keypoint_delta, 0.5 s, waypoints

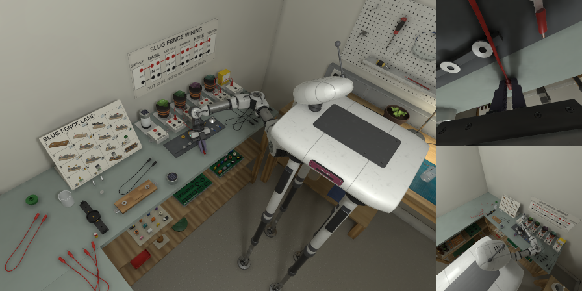R 28 1300 1076, 25 84 -49, 89 0 46, 11. Base. Camera 2166, 7 76 65, 100 -9 0

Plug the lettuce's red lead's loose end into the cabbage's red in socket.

R501460500508501505490501495 B500500500
